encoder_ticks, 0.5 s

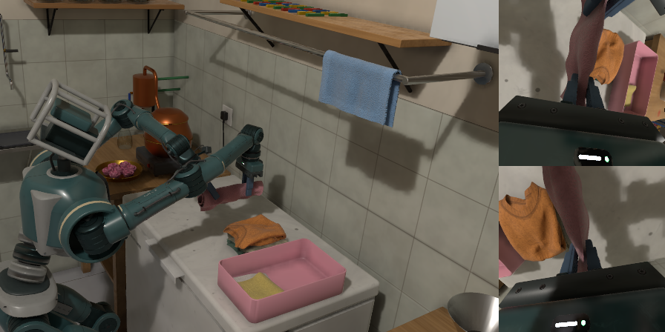R joints 110 1 -99 25 -73 106 -154, 611 -117 148, -2 0 -100, 4 100 -1, 16. L joints 125 7 -103 92 -84 57 94, 482 -114 153, 49 -35 -80, -2 -92 39, 16. Torso joints 247. Base. Camera -282 -1474 927, 51 77 -39, 85 -52 8
3299,2062,917,2328,1214,3249,295,16,3475,2129,876,3095,1096,2697,3118,16,247,0,0,2048

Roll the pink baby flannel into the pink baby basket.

3299,2060,917,2324,1214,3249,291,14,3475,2129,876,3095,1097,2697,3118,15,247,1,-20,2048
